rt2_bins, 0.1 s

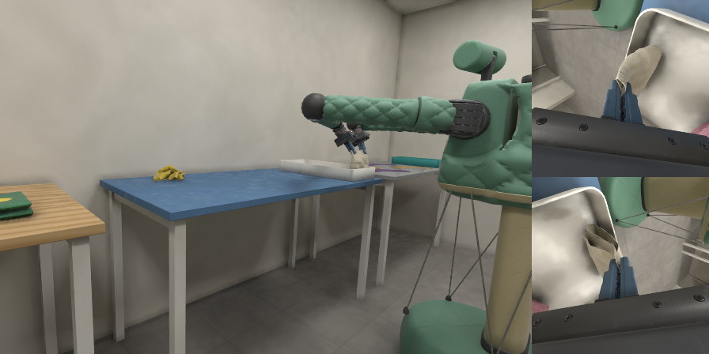R 651 -130 958, -52 21 -83, -85 0 53, 3. L 650 -10 958, -51 -26 -82, 85 0 -53, 4. Base. Camera -240 1547 1040, 71 -69 -14, -69 -72 4

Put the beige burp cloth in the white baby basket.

0 134 128 126 127 130 128 255 135 128 125 129 130 128 243 128 128 128
